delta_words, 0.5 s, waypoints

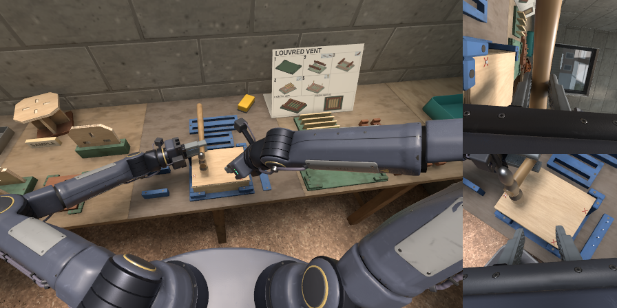R 11 512 342, -39 83 39, 71 0 70, 44. L -99 561 451, 93 1 36, 0 -100 3, 22. Base. Head 0 53. Camera 701, 0 80 60, 100 0 0

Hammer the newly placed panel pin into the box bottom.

R left 80 up 18 away 16 tipnear 1 cw 2 tipright 1 L up 1 tipaway 0 close 22 B500500500
